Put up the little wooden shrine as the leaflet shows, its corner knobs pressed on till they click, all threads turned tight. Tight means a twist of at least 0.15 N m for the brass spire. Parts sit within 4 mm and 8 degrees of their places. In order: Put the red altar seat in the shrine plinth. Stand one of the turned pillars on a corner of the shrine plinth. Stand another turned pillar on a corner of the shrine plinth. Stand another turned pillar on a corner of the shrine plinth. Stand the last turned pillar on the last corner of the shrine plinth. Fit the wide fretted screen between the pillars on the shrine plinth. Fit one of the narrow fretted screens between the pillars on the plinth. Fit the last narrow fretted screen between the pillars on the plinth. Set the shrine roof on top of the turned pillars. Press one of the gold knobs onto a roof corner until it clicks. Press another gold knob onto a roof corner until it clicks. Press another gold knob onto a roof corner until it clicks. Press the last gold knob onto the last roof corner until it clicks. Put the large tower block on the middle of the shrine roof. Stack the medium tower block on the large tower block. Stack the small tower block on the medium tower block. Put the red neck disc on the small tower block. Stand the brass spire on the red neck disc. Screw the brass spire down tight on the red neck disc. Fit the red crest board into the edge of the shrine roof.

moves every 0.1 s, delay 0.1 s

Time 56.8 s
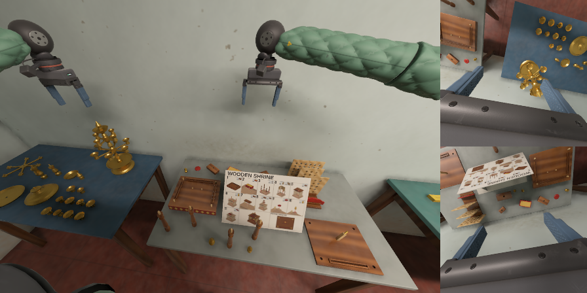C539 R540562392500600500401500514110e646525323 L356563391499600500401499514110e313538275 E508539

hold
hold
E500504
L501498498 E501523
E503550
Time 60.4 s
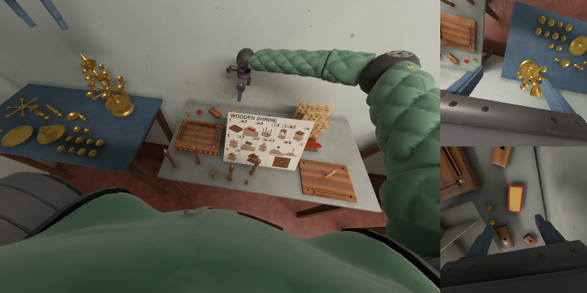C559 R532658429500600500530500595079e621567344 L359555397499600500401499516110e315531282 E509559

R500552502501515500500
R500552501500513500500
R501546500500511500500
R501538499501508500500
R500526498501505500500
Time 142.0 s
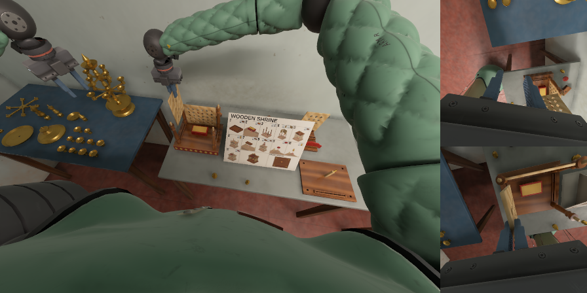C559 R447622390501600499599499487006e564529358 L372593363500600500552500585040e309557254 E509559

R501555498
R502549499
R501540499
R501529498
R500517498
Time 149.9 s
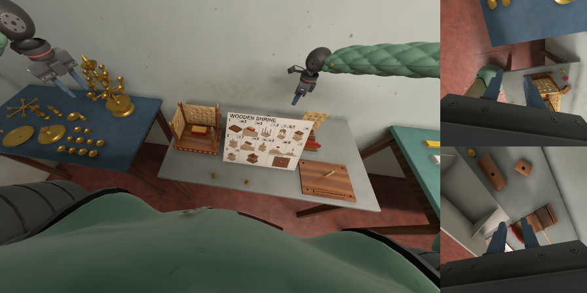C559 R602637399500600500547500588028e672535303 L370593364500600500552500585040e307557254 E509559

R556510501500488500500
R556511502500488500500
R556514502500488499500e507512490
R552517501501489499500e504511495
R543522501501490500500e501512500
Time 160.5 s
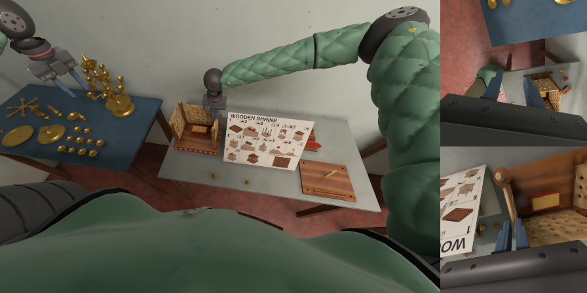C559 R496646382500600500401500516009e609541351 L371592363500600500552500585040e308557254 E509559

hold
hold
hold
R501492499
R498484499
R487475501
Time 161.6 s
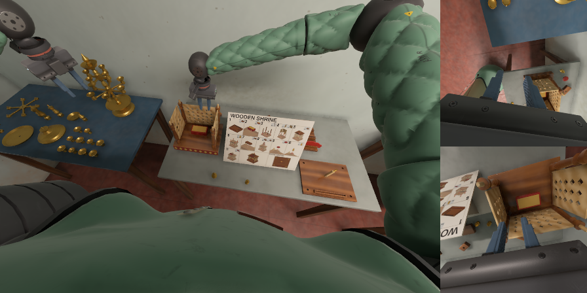C559 R480633384500600500401500516038e596536355 L371593363500600500552500585040e308556254 E509559

R447499507
R448502507
R450509506
R454515506
R464522504
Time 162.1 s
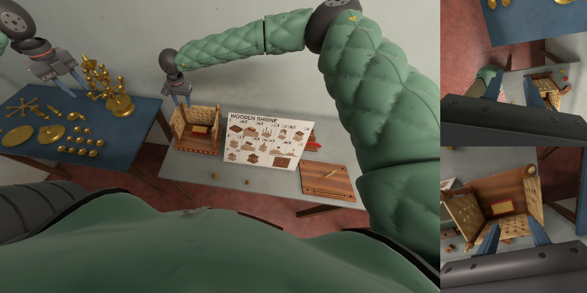C559 R450635389501600499401501516053e566543359 L371593363500600500552500585040e309556254 E509559

R478526502e467522500
R491522500
R499514500
R502506499
hold
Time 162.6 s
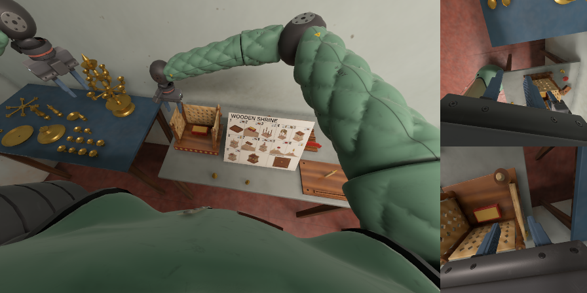C559 R442646390500600499401501516053e559549359 L372593363500600500552500585040e309556254 E509559

hold
hold
R500502498
R500506499
R501513499
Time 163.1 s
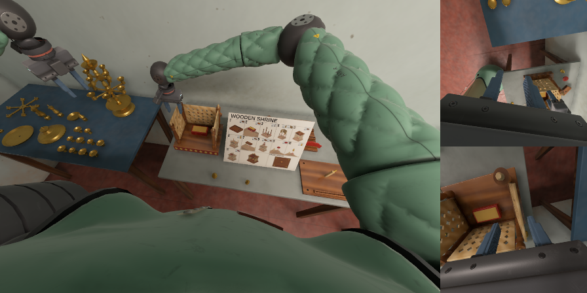C559 R442647390500600499401500516053e558550359 L371593363500600500552500585040e309556254 E509559

R502517499
R502519498
R501517499
R500511499
R500506498
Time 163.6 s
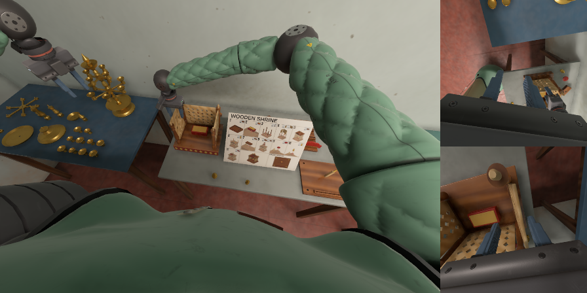C559 R442656391500600499401500516053e556556359 L372593363500600500552500585040e309556254 E509559

R501502498
hold
R501498499501500500460
R501498499500500500460
R501499499500500500460
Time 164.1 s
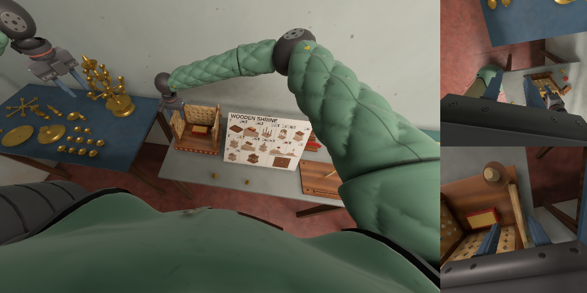C559 R442658390500600500401500516053e556556359 L372593363500600500552500585040e309556254 E509559

R501499499500500500466
hold
hold
hold
hold
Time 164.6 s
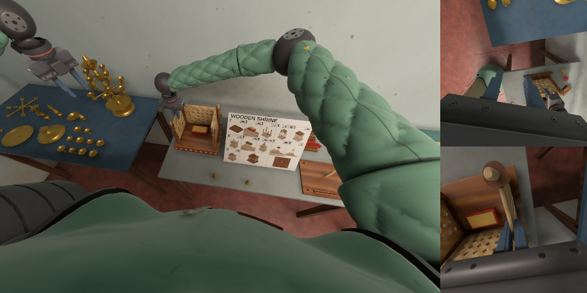C559 R442658391500600500401500516006e556556359 L372593363500600500552500585040e309556254 E509559

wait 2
R501498498500500501510
R501498498500500501504
R501496499
R501493499
R501488499
R501482498
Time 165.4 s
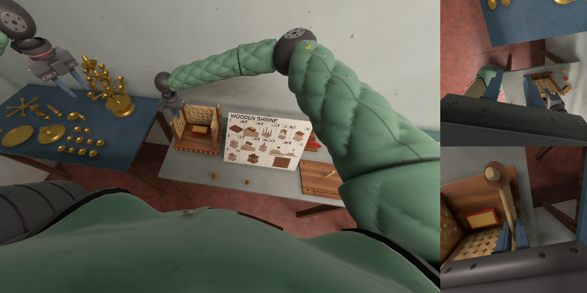C559 R442656390500600500401500516009e557555359 L372593363500600500552500585040e309556254 E509559

R501478499
R501478499
R501482499
R501488499
R501493499
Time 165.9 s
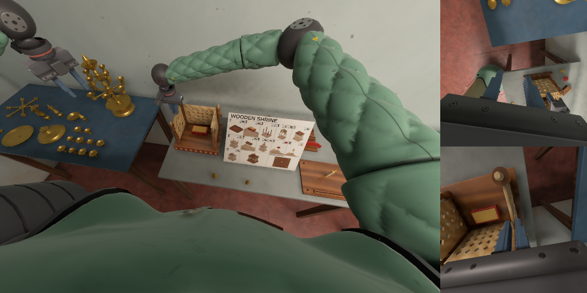C559 R442647391499600500401500516009e559550359 L372593363500600500552500585040e309556254 E509559

hold
hold
R500498498
hold
R501498498
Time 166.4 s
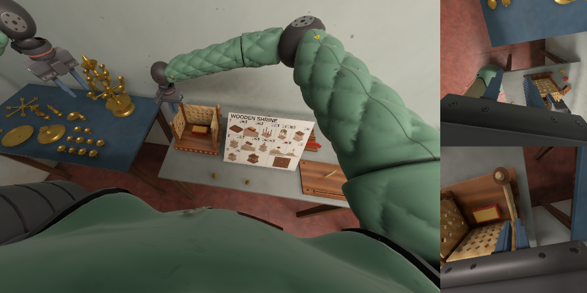C559 R442646390500600499401500516009e559550359 L372593363500600500552500585040e309556254 E509559

hold
hold
hold
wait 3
R502492498
R504484498
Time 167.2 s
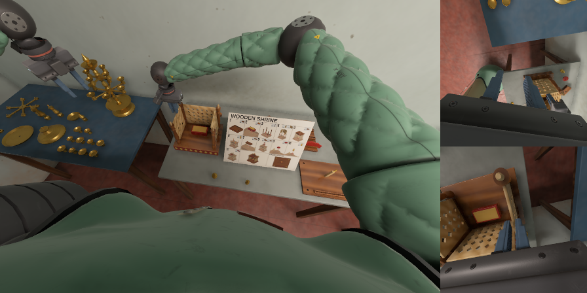C559 R442646390500600499401500516009e559549359 L372593363500600500552500585040e309556254 E509559

R515475497
R528471494500500500510
R542473493e533482499
R549480491500500500529
R554487490
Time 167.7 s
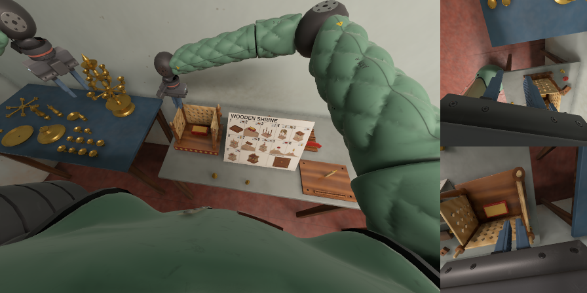C559 R455634388499600500401499516028e576539358 L372593363500600500552500585040e309556254 E509559

R553493490500500499515
R554499491
R553503490500500500500
R552509490e541503490
R549515491e536504490
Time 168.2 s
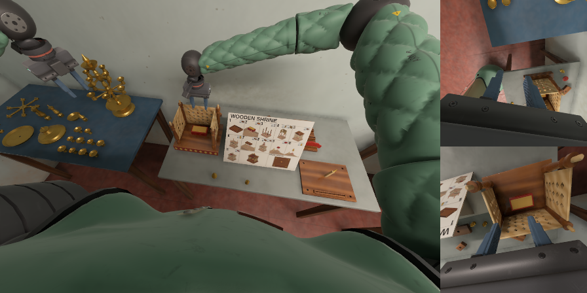C559 R479633384500600500401500516053e596537355 L371593363500600500552500585040e309556254 E509559

R537521493e522512494
R523525495
R511522497
R503515498
R500506499
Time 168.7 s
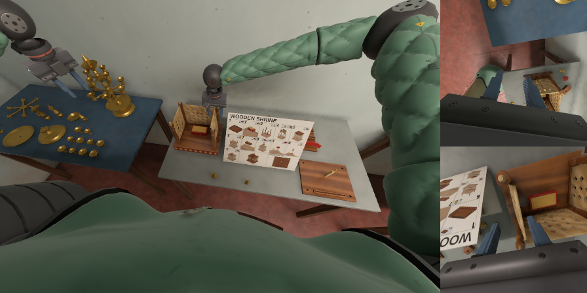C559 R495645382500600500401499516053e609542351 L371593363500600500552500585040e308557254 E509559

hold
hold
hold
R502503499
R501509499500500500496
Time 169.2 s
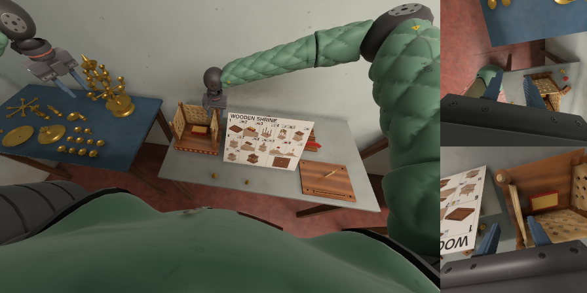C559 R496646382500600500401500516053e609542351 L371593363500600500552500585040e308557254 E509559

R501515499
R501518499500500500496
R502516499
R502509499
R501503498
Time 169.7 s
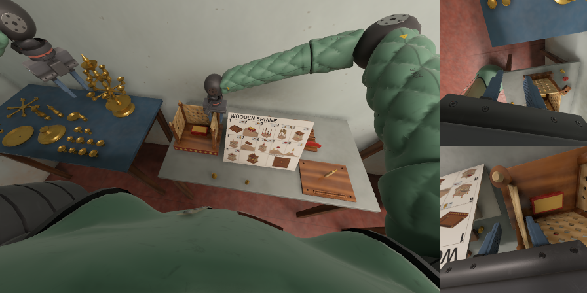C559 R496654382500600500401500516048e608547351 L371593363500600500552500585040e309556254 E509559

hold
hold
R501499499501500500494
hold
hold
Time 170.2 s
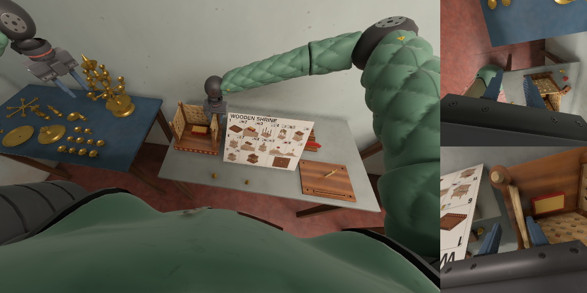C559 R496655381500600501401500516042e608548352 L371593363500600500552500585040e308557254 E509559

hold
R501498499500500500493
hold
hold
R501499499500500500494
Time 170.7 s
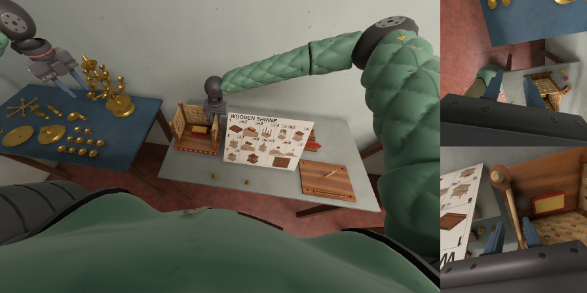C559 R496655382500600501401500516035e608548352 L371593363500600500552500585040e308556254 E509559

hold
R501499499500500500493
hold
R501499498500500500494
hold
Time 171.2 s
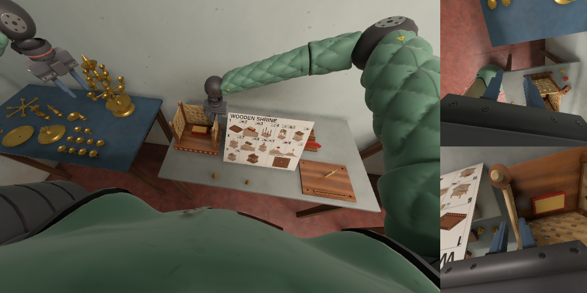C559 R496655382500600500401500516016e608548352 L371593363500600500552500585040e308556254 E509559

R501499498500500500494
hold
hold
hold
R500498499
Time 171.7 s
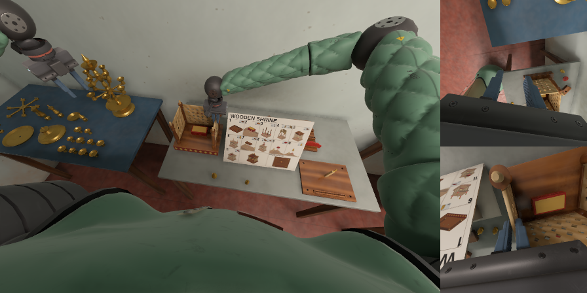C559 R496656381500600500401500516010e608548352 L371593363500600500552500585040e308556254 E509559

hold
R501498499
hold
R501498499
R501497499
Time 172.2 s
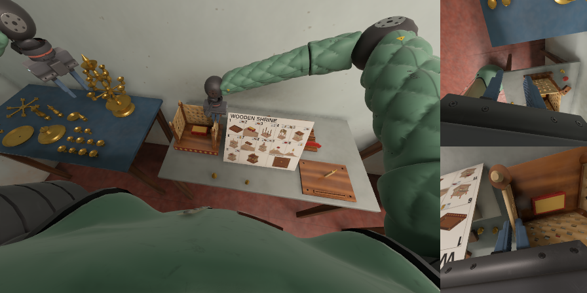C559 R496655381500600500401500516010e608548352 L371593363500600500552500585040e308556254 E509559

R501494499
R501491499
R501488498
R501486498
R501484499
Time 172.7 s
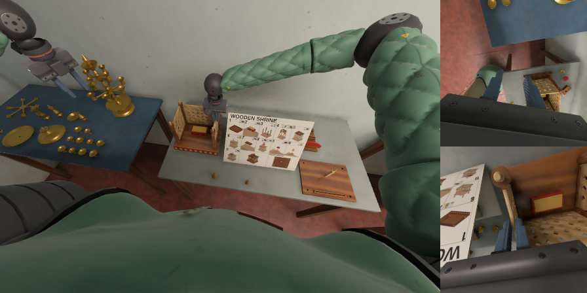C559 R496651381500600500401500516010e609545351 L371593363500600500552500585040e308557254 E509559

R501486499e497494501
R500489499e494495502
R500493498
R501495498
hold
